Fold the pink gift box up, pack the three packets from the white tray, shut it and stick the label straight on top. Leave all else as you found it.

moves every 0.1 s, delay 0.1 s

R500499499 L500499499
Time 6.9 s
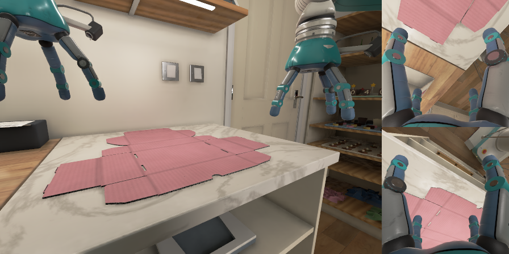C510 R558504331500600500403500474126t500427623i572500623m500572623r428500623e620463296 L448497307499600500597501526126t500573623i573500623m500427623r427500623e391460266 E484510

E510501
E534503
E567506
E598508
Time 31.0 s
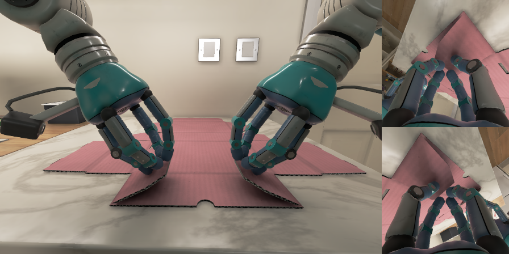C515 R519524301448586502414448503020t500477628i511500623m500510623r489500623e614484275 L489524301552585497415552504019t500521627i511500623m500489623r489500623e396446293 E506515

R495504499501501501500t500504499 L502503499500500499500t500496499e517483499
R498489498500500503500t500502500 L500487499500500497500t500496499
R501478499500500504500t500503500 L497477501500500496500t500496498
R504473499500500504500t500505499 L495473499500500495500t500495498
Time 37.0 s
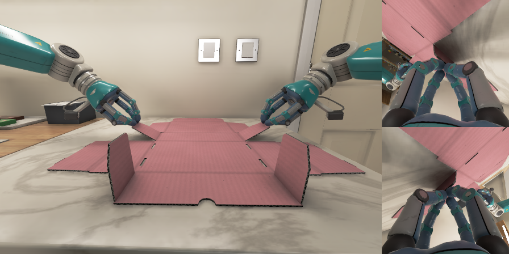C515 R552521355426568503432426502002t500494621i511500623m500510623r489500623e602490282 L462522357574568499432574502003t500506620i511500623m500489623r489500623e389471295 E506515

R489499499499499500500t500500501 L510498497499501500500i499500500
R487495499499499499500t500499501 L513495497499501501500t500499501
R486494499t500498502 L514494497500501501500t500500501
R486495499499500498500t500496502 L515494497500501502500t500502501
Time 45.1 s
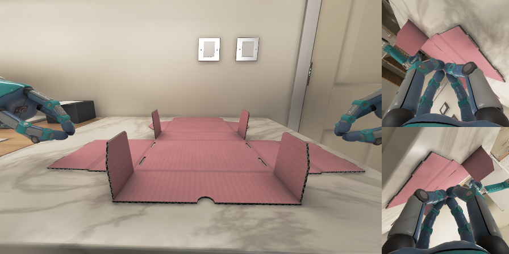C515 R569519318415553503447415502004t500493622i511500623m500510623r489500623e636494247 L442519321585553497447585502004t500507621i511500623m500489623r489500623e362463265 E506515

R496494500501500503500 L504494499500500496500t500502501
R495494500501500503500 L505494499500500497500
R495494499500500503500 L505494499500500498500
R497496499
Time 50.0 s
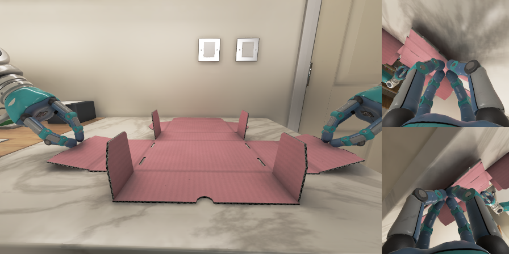C515 R573526327429570504430429503004t500493621i511500623m500510623r489500623e631491256 L439527331571570498430571502009t500511623i510500623m500489623r490500623e367463273 E506515

R492495499500499505500t500503499 L509493498500501495500
R492494499500499506500t500502500 L509493498500501494500t500492497
R492494499500500507500t500501500 L509494498499501493500t500494498
R492494499500500507500 L508494498499500493500t500495499
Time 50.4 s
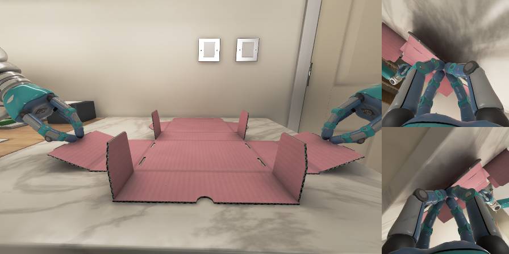C515 R572523328425567503434425503003t500494621i511500623m500510623r489500623e631491256 L439524331575567498434575503004t500507621i511500623m500489623r489500623e366464273 E506515

R492495499500499507500t500499501 L509495498500500493500t500496499
R492495499500499507500t500498501r501500500 L509496498500501493500t500497499
R493496499500500507500t500497502 L509496499500501493500t500499500
R493496499500500507500t500496503 L509495498500501493500i501500499
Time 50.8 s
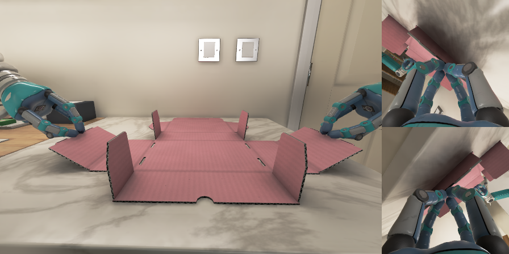C515 R571521328420560503440420503003t500494621i511500623m500510623r489500623e631493256 L440522331579561498439580502003t500506621i510500623m500489623r489500623e366465272 E506515

R493495499500499506500t500495503 L509495498500501494500t500501501
R492495499500499506500 L508496498499500494500t500502502
R492496499500500505500t500494503 L508496498499500494500t500503502
R493496499500500505500t500493503 L508496498500501495500t500505503
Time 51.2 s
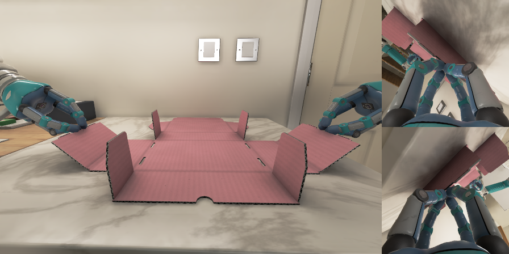C515 R569518328415553503447415502004t500493621i511500623m500510623r489500623e631495255 L442519331585553497447585502002t500505621i511500623m500489623r489500623e365467272 E506515

R492495499500500505500t500493504 L508495498500501496500t500506503i499500500
R491495499500500504500t500492504 L508496498500500496500t500507504
R491496499501499503500 L509496498500500497500t500508504
R493498499500499502500t500492504 Lt500509504
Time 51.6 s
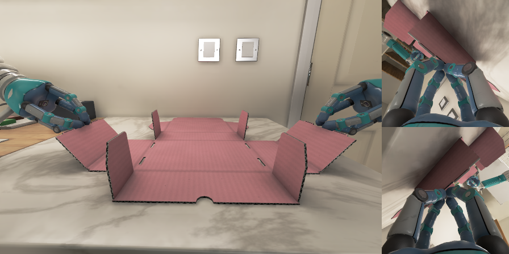C515 R567516328412548504452412502005t500492622i511500623m500510623r490500623e631496255 L444517331588548498452588502003t500505621i511500623m500489623r489500623e365467272 E506515

Rt500491504 Lt500510504
Lt500511505
Rt500490504 Lt500511505
Lt500512506
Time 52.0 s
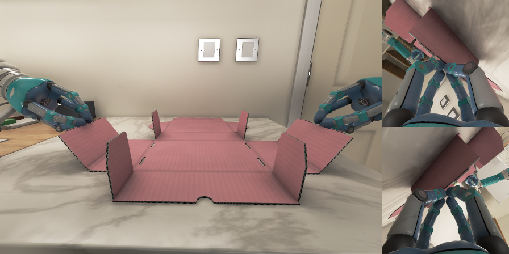C515 R567515328412547504453412502005t500491622i511500623m500510623r490500623e631496256 L445516331588548497452588502004t500507621i511500623m500489623r489500623e365467272 E506515

Rt500490504 L503501499t500513506
Rt500490504 Lt500513506
Rt500487504i502500500m500503500r497500500 Lt500516506i503500501m500497500r497500500
R500503499500500498500t500478503i511500500m500511500r489500500 L499504499500501501500t500527505i511500501m500489500r489500501
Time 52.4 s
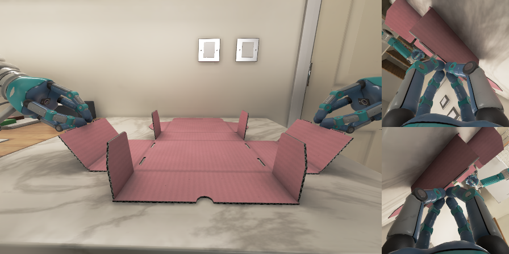C515 R567515328412547504453412502007t500490623i511500623m500511623r490500623e631496256 L445516331588548497452588502005t500508621i511500623m500489623r489500623e365467272 E506515

R505506499500500495500t500474502i512500500m500512500r488500500 L495506499500501504500t500530504i512500500m500488500r489500500
R507507499500499494500t500475502 L493508499500500506500t500530503i509500500m500491500r491500500
R507508499499499493500 L493508499500500507500t500523502
R511506499499500491500 L491506499500500509500
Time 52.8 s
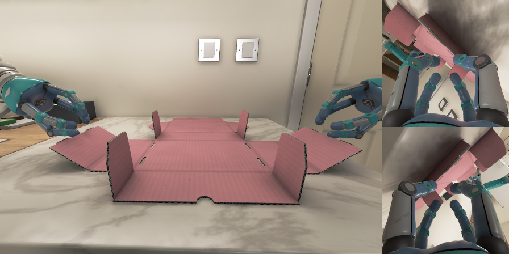C515 R570518327416554503446416502042t500466624i521500623m500521623r479500623e631493255 L442518331584554497446584502044t500536625i522500623m500478623r479500623e365466271 E506515

R515502498500500488500t500508500 L486502499500500512500t500491499
R502481498500499482500t500514499 L498481499500500517500t500483499
R484456500500499477500t500513499 L515456499501501522500t500484499
R476458500503497477500t500507499 L523458500506512520500t500491499
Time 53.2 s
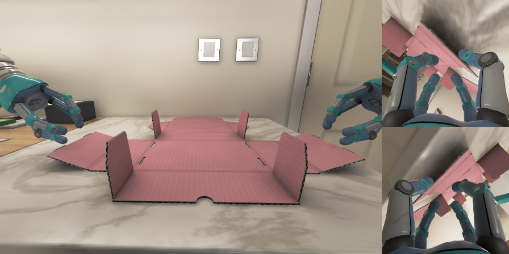C515 R572514327430572502428430502037t500473624i523500623m500523623r477500623e631482259 L440515331570571497429570503038t500528624i523500623m500477623r477500623e367457272 E506515

R475477498507493479500 L525476501509527514500
R476490497510489482500 L525490504510537509500e531495533
R476492494511488483500 L524493506512542506500e534498533
R476493490512488484500 L524494506512544505500e537500532
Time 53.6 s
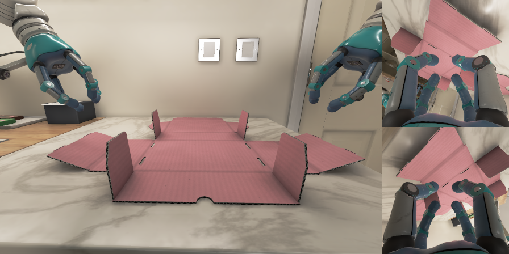C515 R562505327455589505411456487032t500477623i523500623m500523623r477500623e625473266 L450506332550585483427552544032t500523623i523500623m500477623r477500623e381453285 E506515

R476494488512487484500 L524495508512544505500
R476495486511487484500 L524495512512543505500
R477496484511487484500 L523496514512543505500
R477496481512488484500 L523496515512544505500
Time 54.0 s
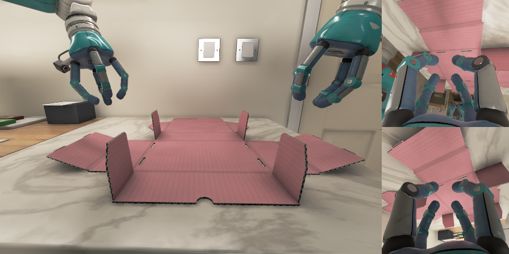C515 R552504322477596515408484464032t500477623i523500623m500523623r477500623e619467271 L460504336528592473470535589032t500523623i523500623m500477623r477500623e399454297 E506515

R477497479512488484500 L523497517512544505500
R478498477511487484500 L523497519513544505500
R479498475511487484500 L522498521513544505500
R479498473511488484500 L521498522512544505500
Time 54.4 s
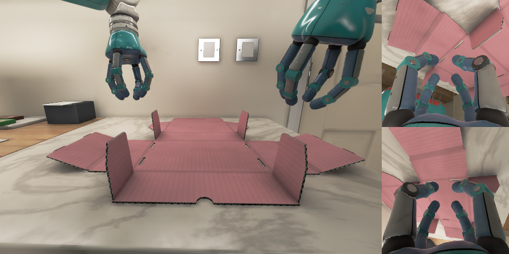C515 R544503314495596528415510448032t500477623i523500623m500523623r477500623e613462275 L468504344506597478524520595032t500523623i523500623m500477623r477500623e415454302 E506515

R480498472511488484500 L520498523512543505500
R487498481507492490500 L513498515509529504500
R495499492503497496500 L504498505504511501500
hold
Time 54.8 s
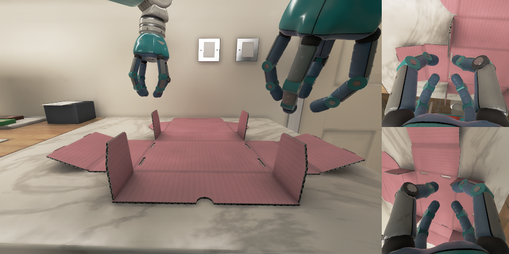C515 R536503305509590542429536439032t500477623i523500623m500523623r477500623e603457280 L476503353491599495573510568032t500523623i523500623m500477623r477500623e430454304 E506515

hold
R498518499 L501518500500500500500
R497535499 L501535501
R497530500 L501532500
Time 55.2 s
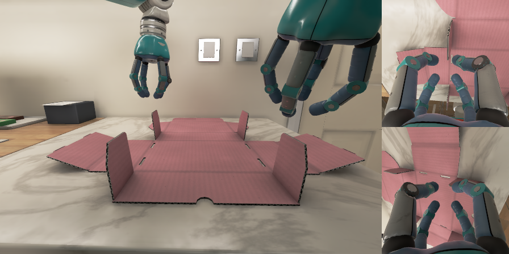C515 R536506305510590543430537439032t500477623i523500623m500523623r477500623e602459281 L476506354491600495573510568032t500523623i523500623m500477623r477500623e430456304 E506515

R498517499 L501517499
R499511497 L501510498
R499510498 L501510498
R499506500
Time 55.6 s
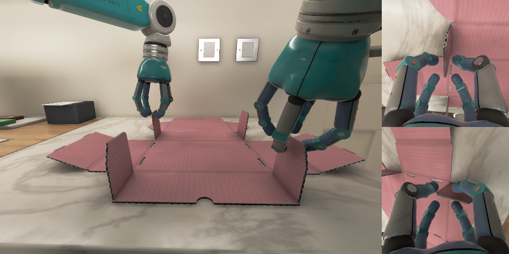C515 R535516305510590543430537439032t500477623i523500623m500523623r477500623e601465283 L476517354491599495573510568032t500523623i523500623m500477623r477500623e429461305 E506515

L500501499
hold
L500498499
Rt500505500i495500500m500496500r504500500 Lt500495500i495500500m500505500r504500500
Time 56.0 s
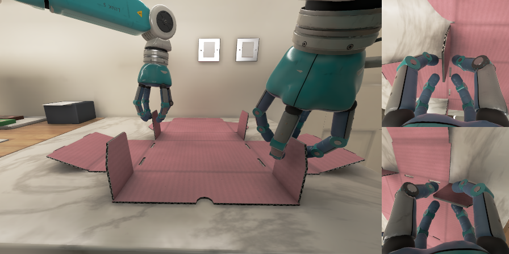C515 R535518305510590542430536439032t500477623i523500623m500523623r477500623e601467283 L476519354491599495573510568032t500523623i523500623m500477623r477500623e429462305 E506515

R499499499t500506500r505500500 L502498500r505500500
R498499499t500506500i494500500m500495500r505500500 L503497499t500494500i495500500m500506500r505500500
Rt500506500i494500500m500495500r506500500 L503497499t500494500i494500500m500506500r505500500
R499498499t500506500i494500500m500495500r506500500 Lt500495500i494500500m500506500r505500500
